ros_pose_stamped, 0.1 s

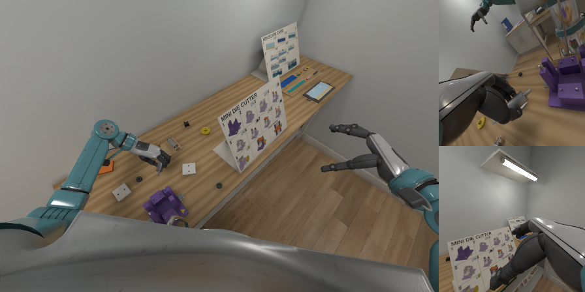R 368 -245 1210, 41 65 -64, 91 -22 35, 96, tips 15 -12 123, 21 106 124, 4 106 125. L 363 296 982, 2 -13 -99, -12 98 -13, 20, tips 16 -31 124, 24 -65 125, 6 -65 125. Base. Camera 92 11 1552, 57 9 -82, 15 -99 0
right_pose: {position: {x: 0.3677, y: -0.2447, z: 1.2098}, orientation: {x: -0.666, y: -0.615, z: -0.407, w: 0.110}}
right_gripper: {position: 0.0960}
right_thumb: {thumb_x: 0.0150, thumb_y: -0.0120, thumb_z: 0.1231}
right_index: {index_x: 0.0212, index_y: 0.1056, index_z: 0.1243}
right_middle: {middle_x: 0.0040, middle_y: 0.1063, middle_z: 0.1253}
left_pose: {position: {x: 0.3630, y: 0.2960, z: 0.9819}, orientation: {x: -0.059, y: 0.996, z: -0.064, w: 0.006}}
left_gripper: {position: 0.0197}
left_thumb: {thumb_x: 0.0156, thumb_y: -0.0307, thumb_z: 0.1237}
left_index: {index_x: 0.0235, index_y: -0.0655, index_z: 0.1252}
left_middle: {middle_x: 0.0057, middle_y: -0.0654, middle_z: 0.1248}
base: {forward: 0.0000, left: 0.0000, turn_left: 0.000}

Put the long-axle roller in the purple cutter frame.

right_pose: {position: {x: 0.3676, y: -0.2449, z: 1.2098}, orientation: {x: -0.666, y: -0.615, z: -0.407, w: 0.110}}
left_pose: {position: {x: 0.3386, y: 0.2813, z: 0.9939}, orientation: {x: 0.020, y: 0.998, z: -0.065, w: 0.001}}
left_gripper: {position: 0.0047}
left_thumb: {thumb_x: 0.0176, thumb_y: -0.0508, thumb_z: 0.1166}
left_index: {index_x: 0.0222, index_y: -0.0547, index_z: 0.1220}
left_middle: {middle_x: 0.0054, middle_y: -0.0551, middle_z: 0.1208}
